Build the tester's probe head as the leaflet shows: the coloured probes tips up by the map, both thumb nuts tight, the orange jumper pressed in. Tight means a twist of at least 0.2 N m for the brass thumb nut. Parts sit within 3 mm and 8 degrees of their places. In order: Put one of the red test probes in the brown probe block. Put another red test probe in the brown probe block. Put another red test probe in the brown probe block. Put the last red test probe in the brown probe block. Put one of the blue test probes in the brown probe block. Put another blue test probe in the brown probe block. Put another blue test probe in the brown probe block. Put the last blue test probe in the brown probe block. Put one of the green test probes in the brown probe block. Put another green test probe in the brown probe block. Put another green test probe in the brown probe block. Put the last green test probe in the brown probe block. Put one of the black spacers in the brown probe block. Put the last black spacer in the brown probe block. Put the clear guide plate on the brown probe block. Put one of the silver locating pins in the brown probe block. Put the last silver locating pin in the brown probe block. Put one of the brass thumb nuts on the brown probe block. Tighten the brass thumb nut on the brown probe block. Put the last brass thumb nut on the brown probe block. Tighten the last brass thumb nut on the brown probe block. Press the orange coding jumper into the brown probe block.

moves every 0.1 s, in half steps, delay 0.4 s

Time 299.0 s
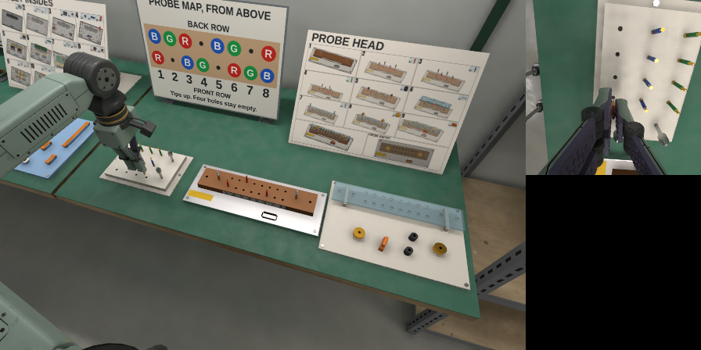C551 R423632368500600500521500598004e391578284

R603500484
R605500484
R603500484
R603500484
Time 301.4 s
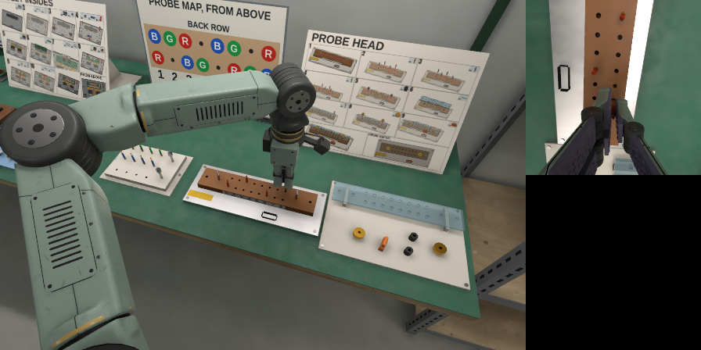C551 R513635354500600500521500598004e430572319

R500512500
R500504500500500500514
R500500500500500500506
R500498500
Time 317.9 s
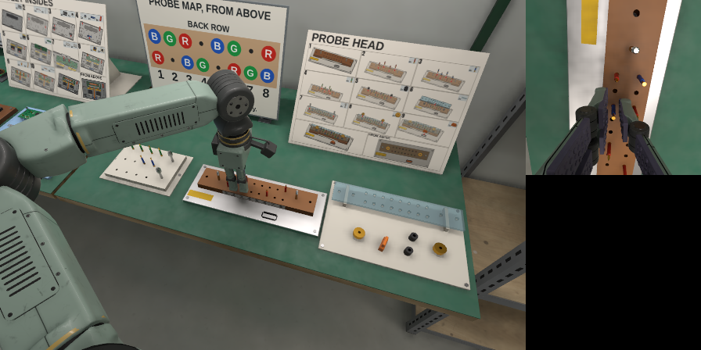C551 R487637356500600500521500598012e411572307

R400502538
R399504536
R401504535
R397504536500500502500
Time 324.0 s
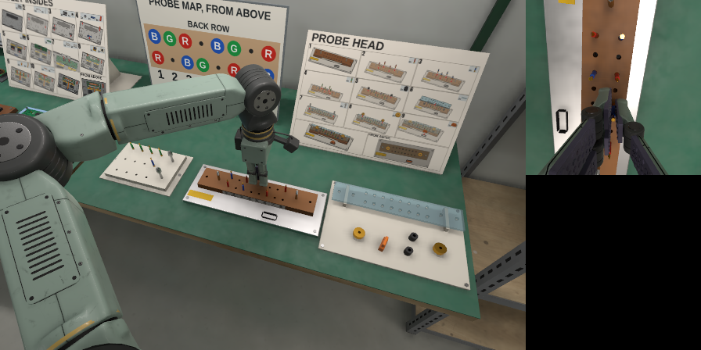C551 R498640359500600500521500598004e420573314

R500498500
R500496500
R500482500
R498464500
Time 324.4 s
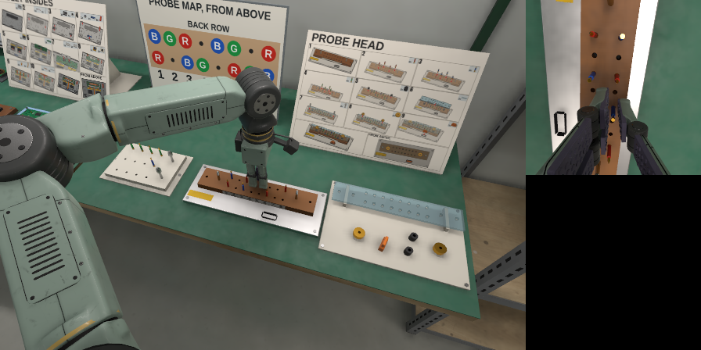C551 R498640359500600500521500598012e420574314

R486448503
R469446509500500500503
R442468516
R415492522
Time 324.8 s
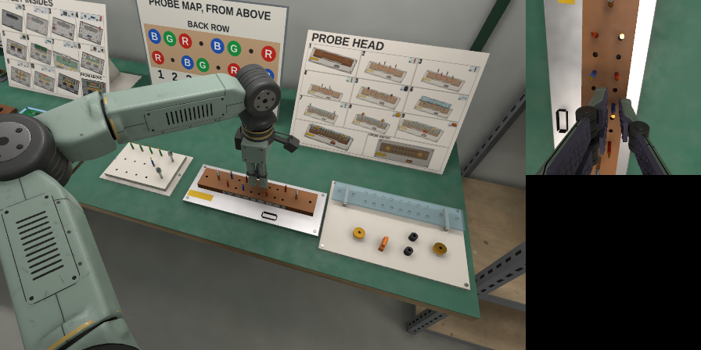C551 R498636359500600500521500598012e420572314

R403502526
R403502526
R405502524
R405502524
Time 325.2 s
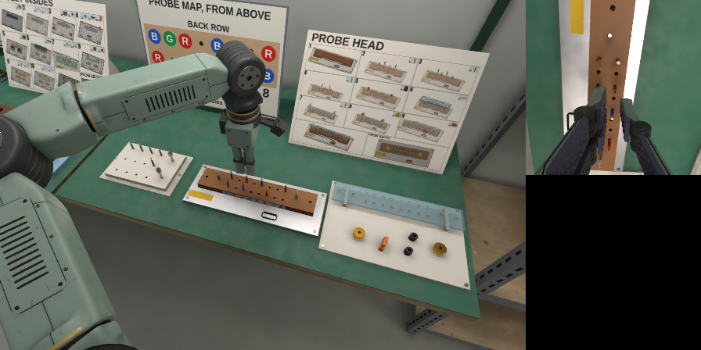C551 R486629362500600500521500598015e414570308

R405502526
R403504526
R405504524
R403502525
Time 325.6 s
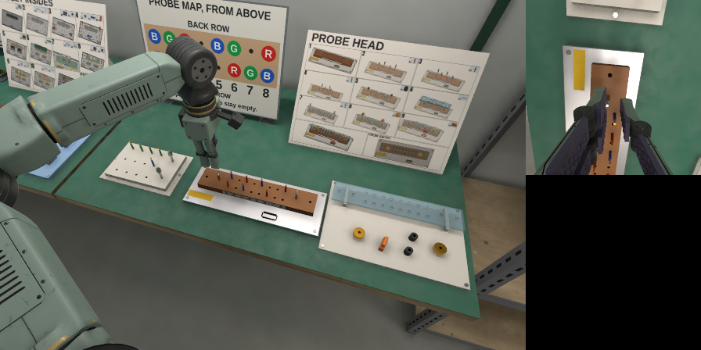C551 R465629368500600500521500598015e405572301

R405502526
R407504526
R423510520
R442518514
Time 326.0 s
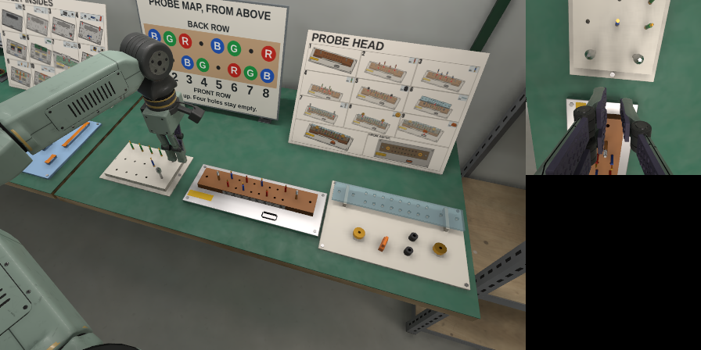C551 R444630373500600500521500598015e399575295

R467526509
R488528502
R498518500
hold
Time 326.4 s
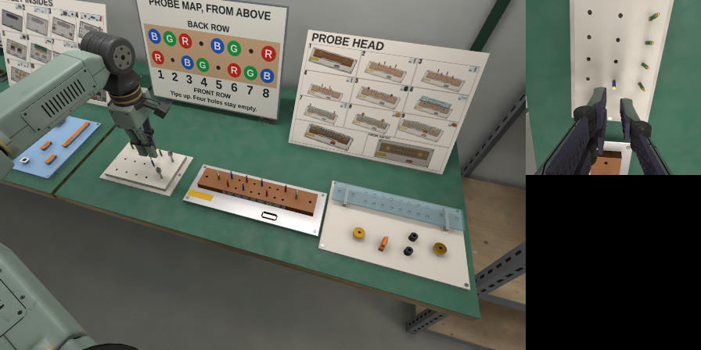C551 R427632378500600499521500598015e397577293

hold
R502514500
R502526500
R502530500
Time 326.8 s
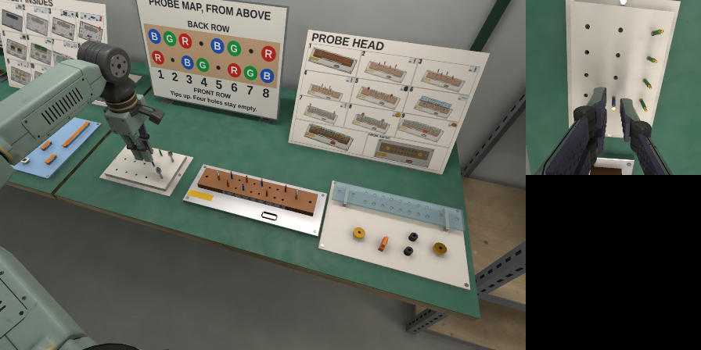C551 R425636378500600500521500598015e396579293

R500524500500500500485
R500516500
R500508500
hold
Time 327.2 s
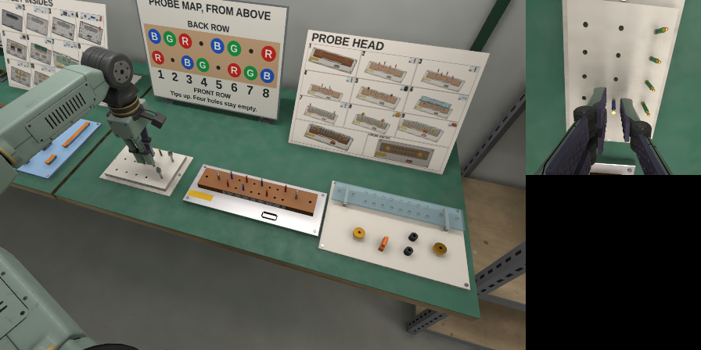C551 R426640378500600500521500598015e396581293

hold
hold
R500498500
R500480500
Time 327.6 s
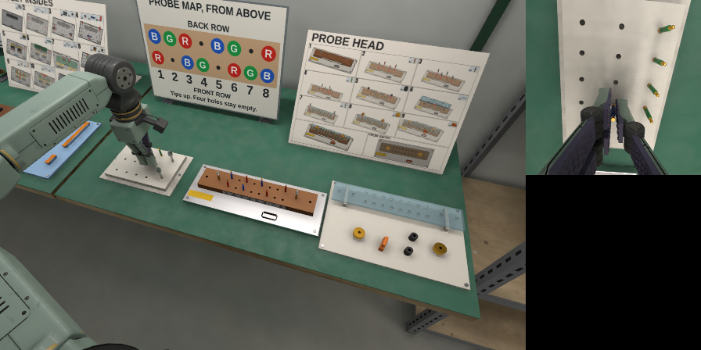C551 R426642378500600500521500598004e396582293

R500460500
R502438500
R512428498
R540444487
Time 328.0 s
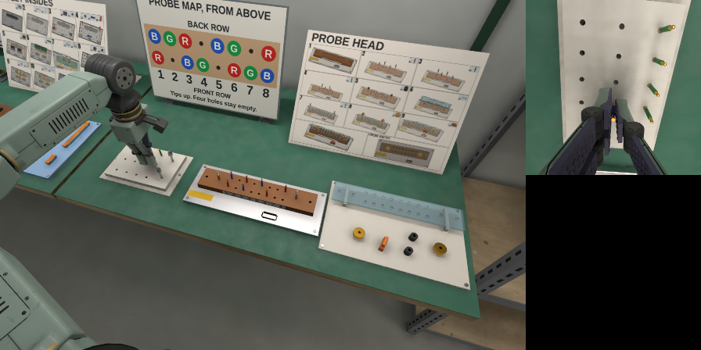C551 R426641378500600500521500598004e396582293

R572470475
R591490468
R597496465
R597500465
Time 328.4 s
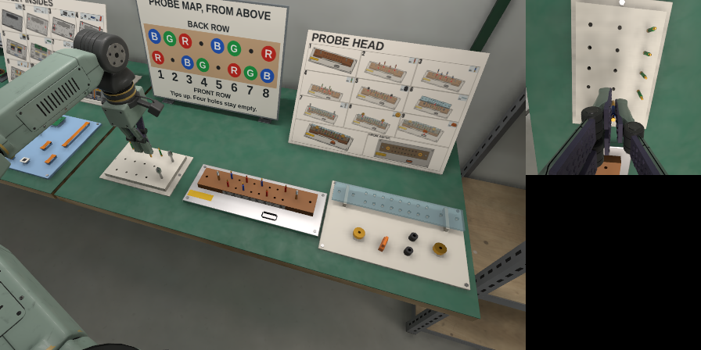C551 R430628377500600500521500598004e397575293

R599500465
R597500465
R599500465
R599500467
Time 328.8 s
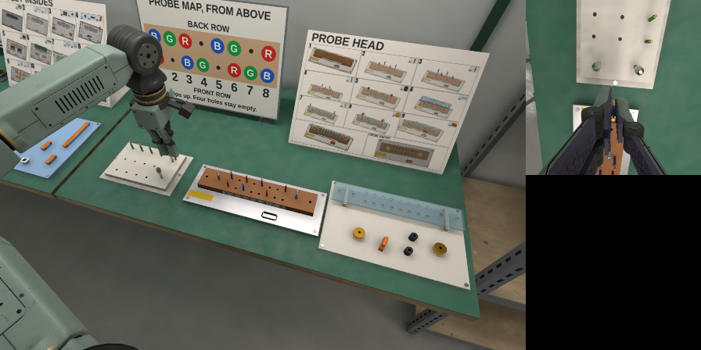C551 R450626369499600500521500598004e400572295

R599500467
R595500466
R599500465e544482534
R599500465e547500541
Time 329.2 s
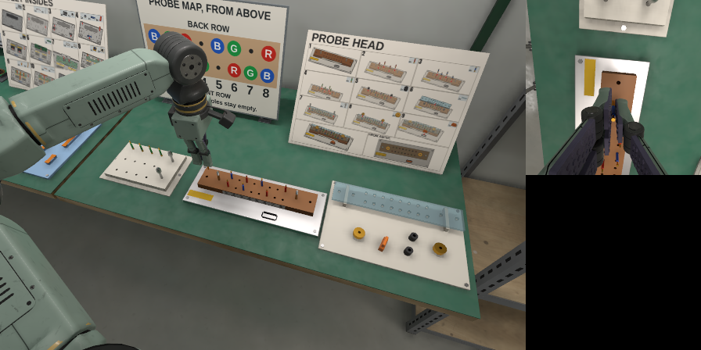C551 R472626362499600500521500598004e406569301

R595500466e549520547
R590502469e550516543
R578504473
R552520483
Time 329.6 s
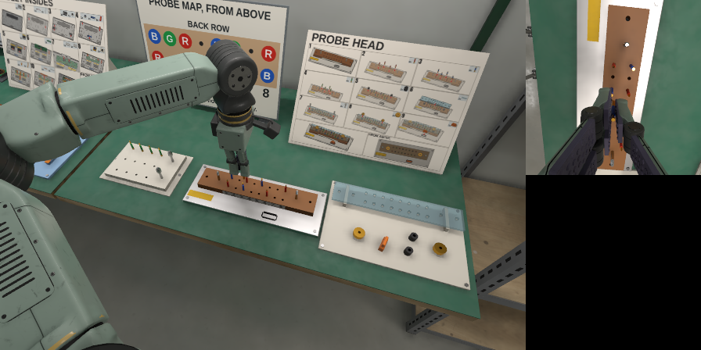C551 R493626354499600500521500598004e416567309

R525536493
R507542496
R502536498
R500520500
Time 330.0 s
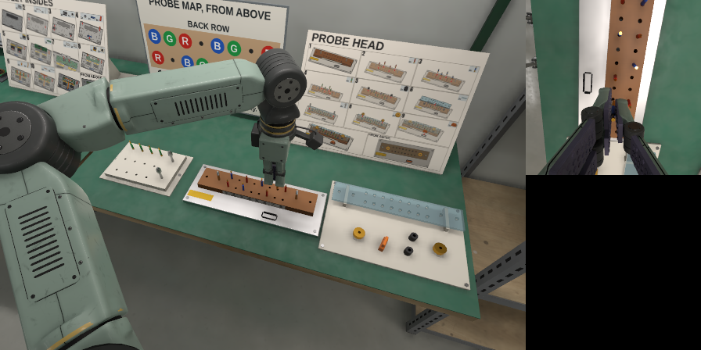C551 R510628349499600500521500598004e426569316

hold
hold
R500510500
R500522500
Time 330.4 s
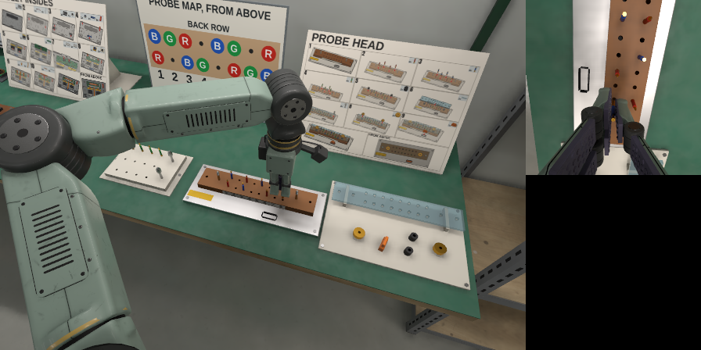C551 R511635348500600500521500598004e426572318

R500524502
R498522502
R500512500
R500504500500500500514
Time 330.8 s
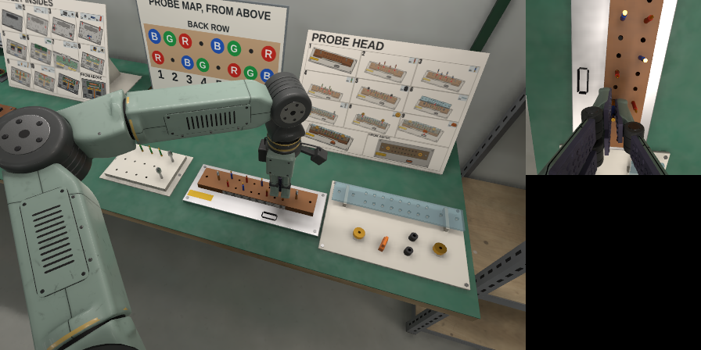C551 R511637348500600500521500598004e426573318

R500500500500500500506
R500498500
hold
R498496500
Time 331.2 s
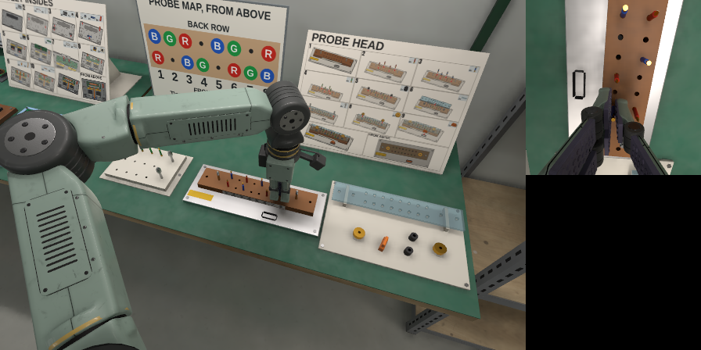C551 R511640348500600500521500598006e426575318

R500480500
R498462500
R485448507500500500503
R466448515
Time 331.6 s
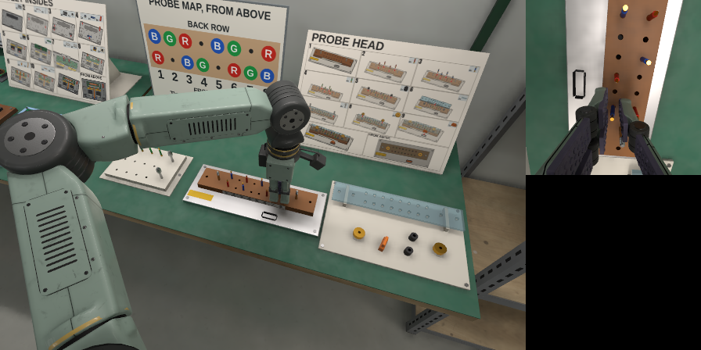C551 R511640348500600500521500598012e426575318

R438466527500500500500
R416490538
R407502542
R405504543
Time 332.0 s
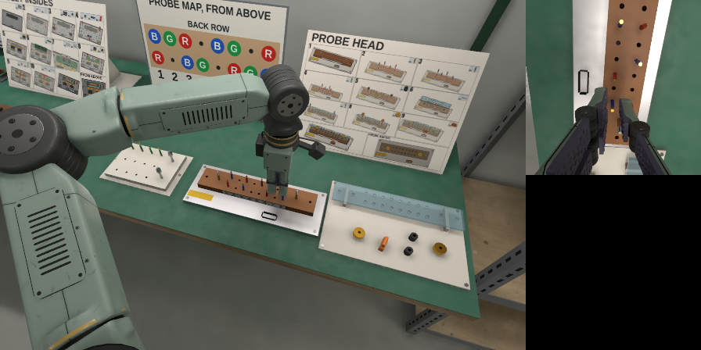C551 R507630350500600500521500598015e424570316

R406502540
R405502543
R405502543
R407502542
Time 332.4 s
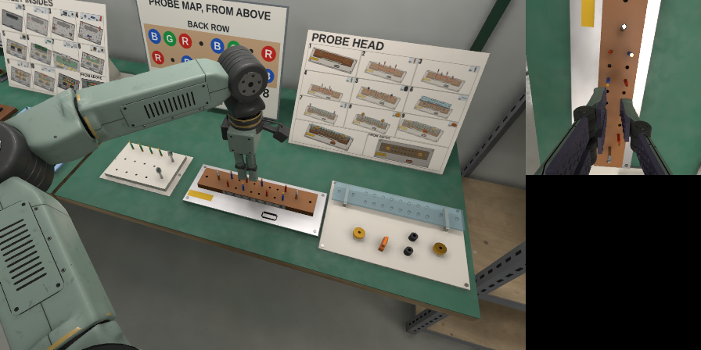C551 R488629359500600500521500598015e413573309

R405502543
R407502542
R407502542
R407502542
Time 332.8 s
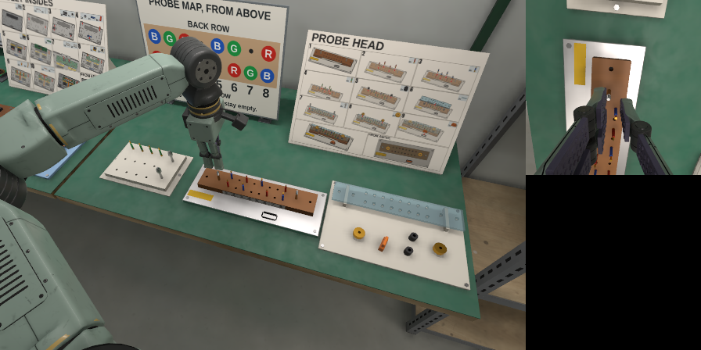C551 R467629368500600500521500598015e405575302

R406502540
R406502540
R405502543
R405502543
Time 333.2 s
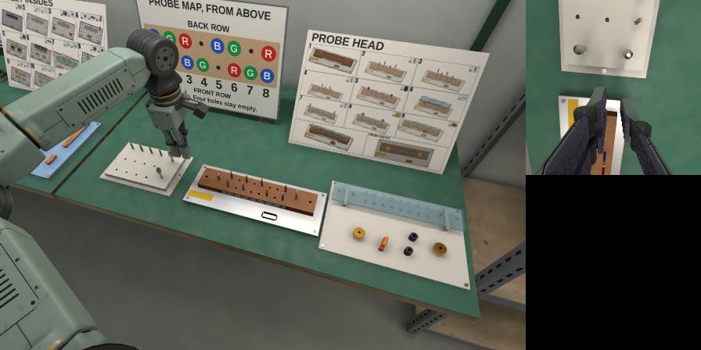C551 R446630377500600499521500598015e402577299

R409502542
R413502541
R422508537
R443516528
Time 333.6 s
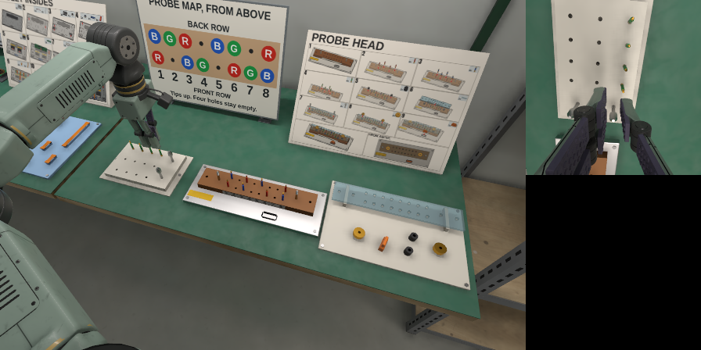C551 R425630386501600499521501598015e401579300

R467524517
R489528506
R500520502
hold
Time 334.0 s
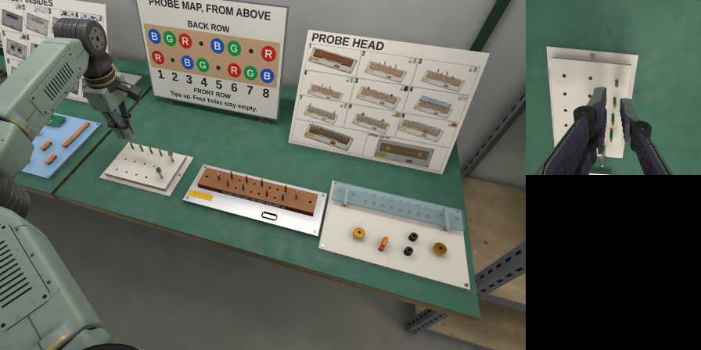C551 R408632393501600499521501598015e405582304

hold
hold
R500512500
R500526500
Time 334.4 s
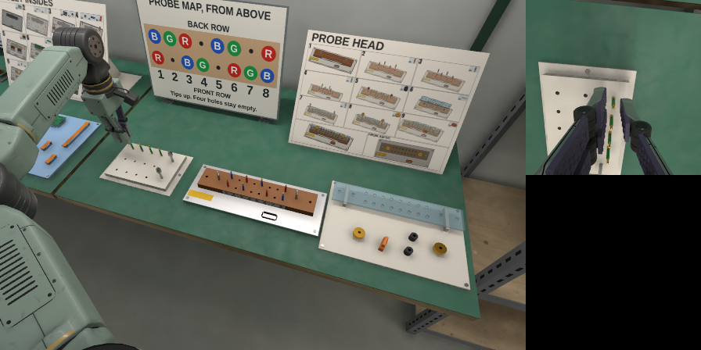C551 R407636394500600500521500598015e405584305

R500530500
R500524500500500500485
R500514500
R500506500
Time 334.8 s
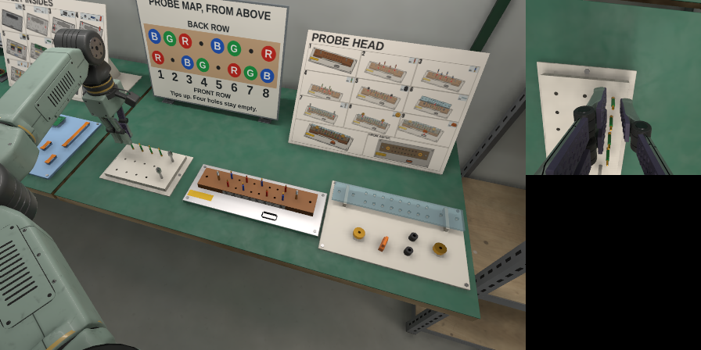C551 R407639394500600500521500598015e404585304

R500502500
hold
hold
R500498500
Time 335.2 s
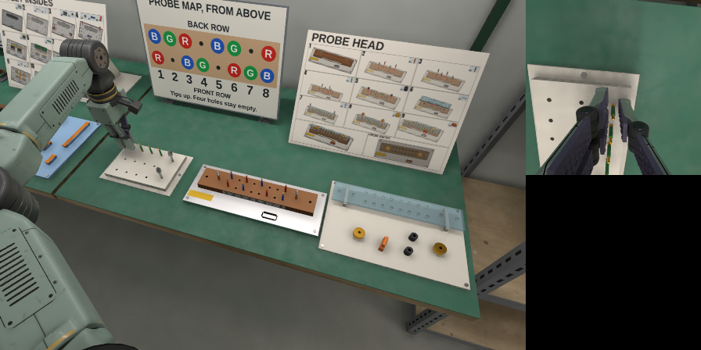C551 R407642394500600500521500598005e404587304

R500480500
R502458500
R504436499
R513426495
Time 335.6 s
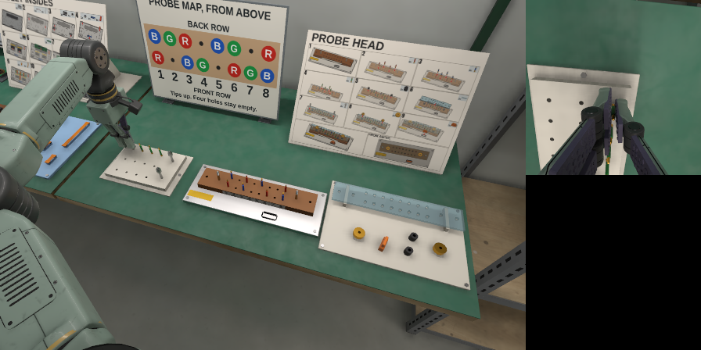C551 R407642394500600500521500598004e404587304

R545444482
R577474467
R594492462
R598498459
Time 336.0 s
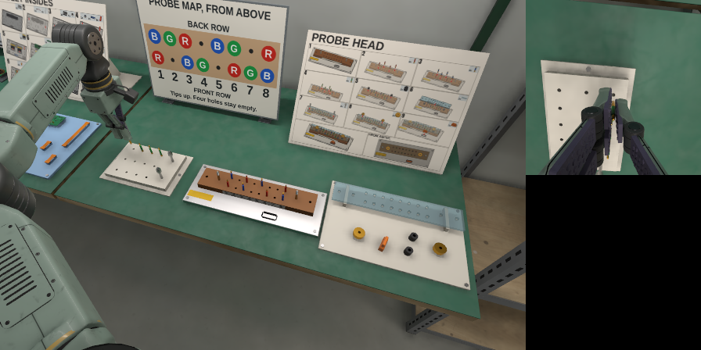C551 R408630394500600500521500598004e405580304

R598500461
R600500461
R600502461
R602502458
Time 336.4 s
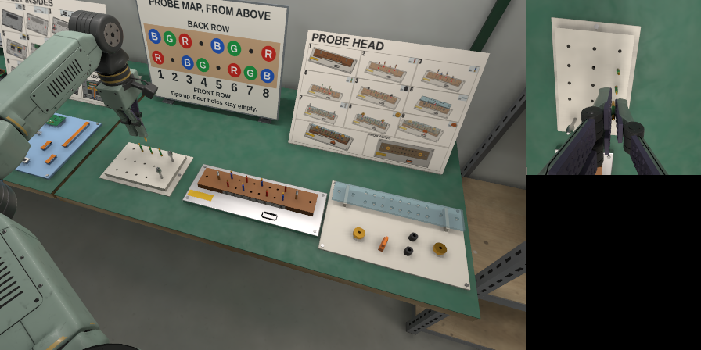C551 R427626386499600500521500598004e402577300

R602500458
R600500461
R600500461
R596500461
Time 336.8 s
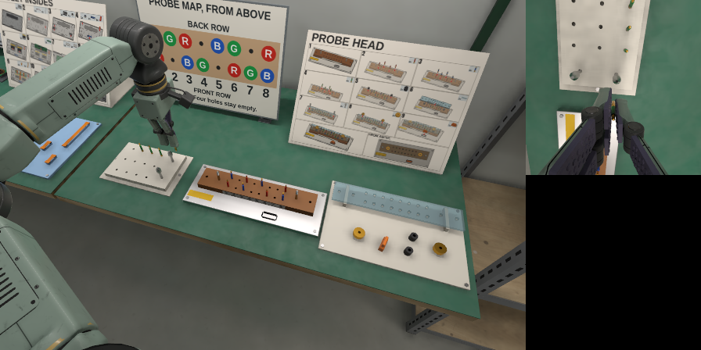C551 R449626377499600500521500598004e403575300

R594500462
R583504468
R557520478
R530536488
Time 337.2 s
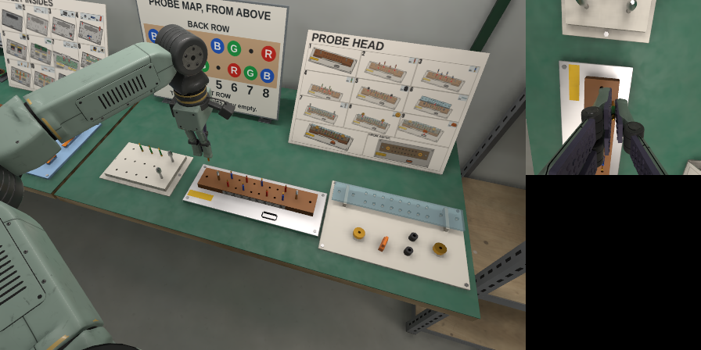C551 R471626369500600500521500598004e408573304

R511542496
R502536500
R500522500
hold
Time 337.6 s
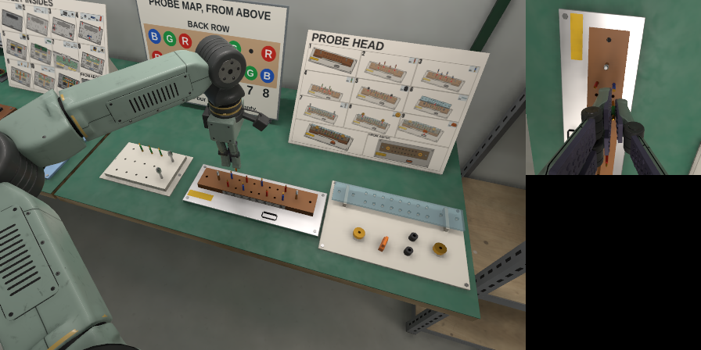C551 R484630364500600500521500598004e412574309

hold
hold
R498510500
R498520500
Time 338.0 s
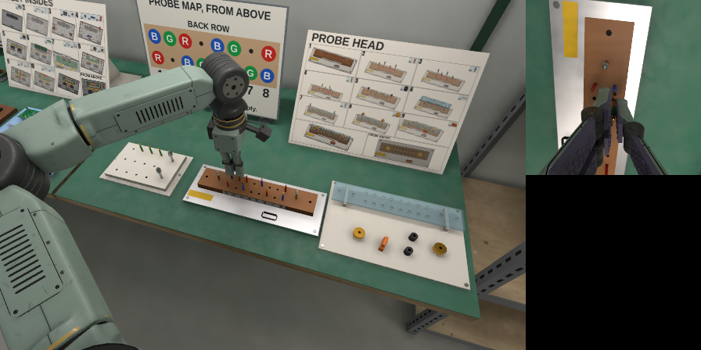C551 R484635363500600500521500598004e412576309

R498524500
R500522500
hold
R500504500500500500514
R500500500500500500506
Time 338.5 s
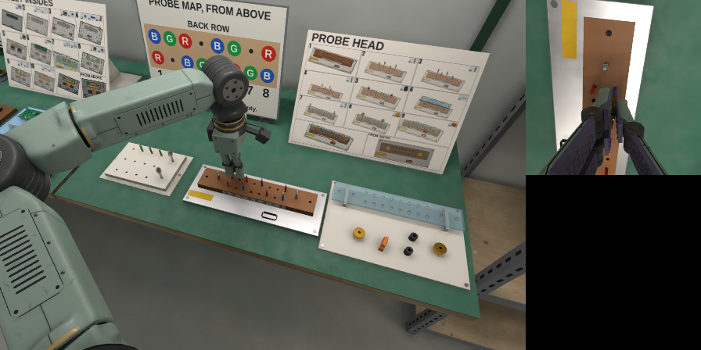C551 R484638363500600500521500598004e412578309

hold
hold
R500496500
R500480500
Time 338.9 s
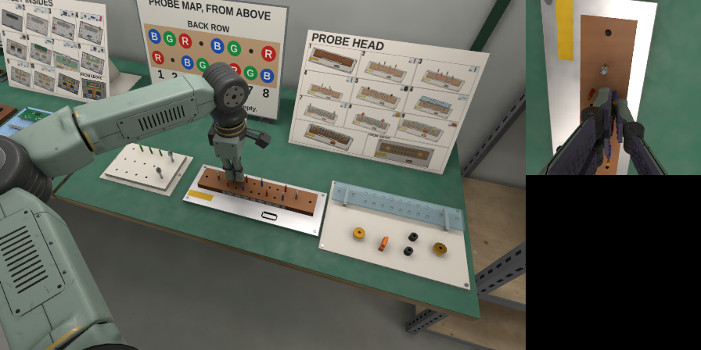C551 R484640363500600500521500598007e411578309

R498464500
R487450505
R470446512500500500503
R444466524
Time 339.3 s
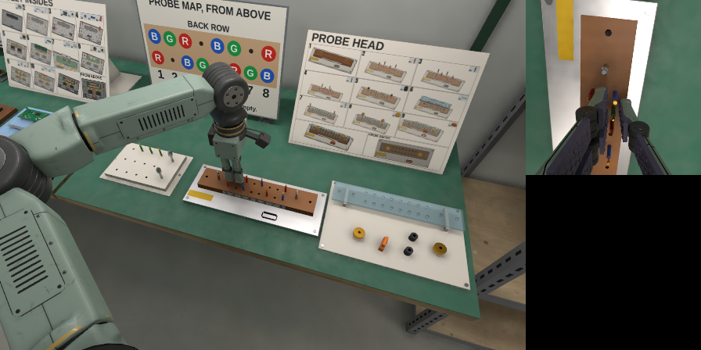C551 R484639363500600500521500598012e412577309

R419490533
R408502538
R408504538
R408504538
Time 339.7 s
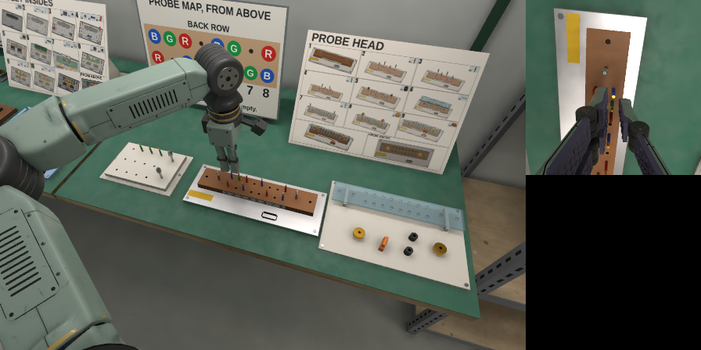C551 R479629365500600500521500598013e410574306

R408504538
R406504538
R408502538
R408502538
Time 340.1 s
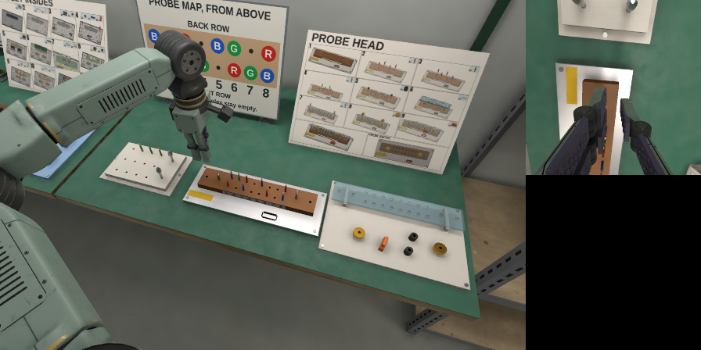C551 R460629373501600499521500598015e404576302

R408502538
R408502538
R416504536
R429510531
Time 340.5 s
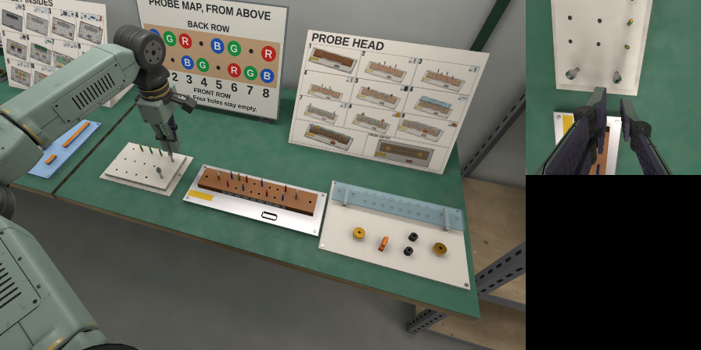C551 R439630382501600499521501598015e402578300

R444518524
R468524515
R491528506
R500518502
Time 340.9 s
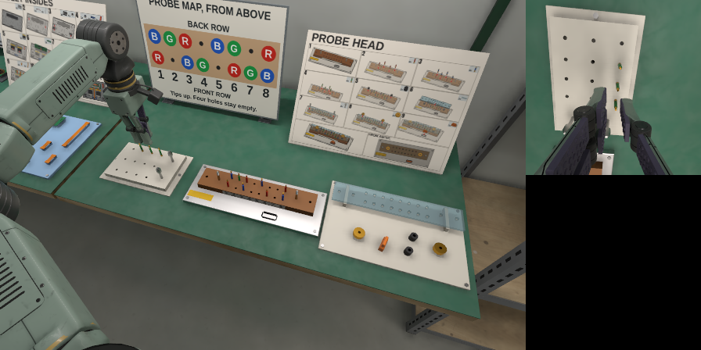C551 R420631389501600499521501598015e403580302

R500506500
hold
hold
R502514500
